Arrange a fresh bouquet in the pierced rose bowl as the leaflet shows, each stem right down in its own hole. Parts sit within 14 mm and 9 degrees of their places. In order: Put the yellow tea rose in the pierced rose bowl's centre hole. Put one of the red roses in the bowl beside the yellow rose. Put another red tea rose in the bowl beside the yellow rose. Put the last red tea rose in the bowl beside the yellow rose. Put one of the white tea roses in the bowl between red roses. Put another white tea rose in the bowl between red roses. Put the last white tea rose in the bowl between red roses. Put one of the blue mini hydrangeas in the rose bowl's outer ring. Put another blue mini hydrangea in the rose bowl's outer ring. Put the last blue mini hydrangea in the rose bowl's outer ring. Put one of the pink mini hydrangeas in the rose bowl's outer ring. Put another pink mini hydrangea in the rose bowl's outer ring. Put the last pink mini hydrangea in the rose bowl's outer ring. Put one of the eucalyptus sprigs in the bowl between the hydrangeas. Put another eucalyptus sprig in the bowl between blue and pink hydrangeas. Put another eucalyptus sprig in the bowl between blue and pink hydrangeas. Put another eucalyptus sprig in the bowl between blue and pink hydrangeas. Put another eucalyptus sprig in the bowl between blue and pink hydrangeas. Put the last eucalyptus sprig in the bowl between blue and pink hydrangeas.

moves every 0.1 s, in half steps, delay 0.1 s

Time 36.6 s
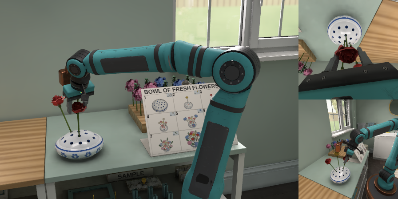C517 R424607564477589540421507439056

R500504497501500498512
hold
hold
hold
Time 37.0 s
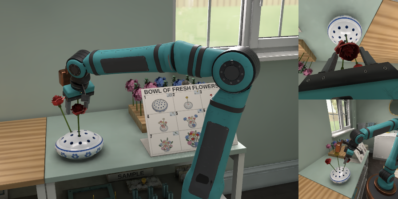C517 R424607564478589540421508439068

R501498496
R502484491
R504466488
R509444482
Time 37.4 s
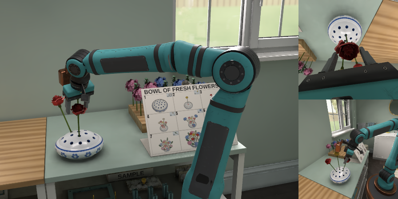C517 R425605563478589540421508439068

R518432483
R538430494497500500500
R558436509496498499500
R583450533
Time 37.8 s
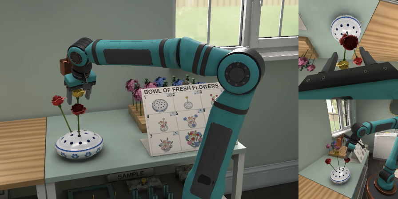C517 R428595562478589540421507439068

R601462550496496499500
R610478563494496498500
R615486568
R614494572495498496500
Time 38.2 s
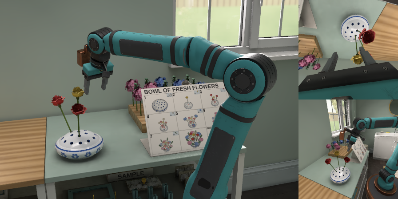C517 R448588573477591535423505437068

R614498572497498495500
R612500574497498495500
R614502576495498496500
R614502575495498496500
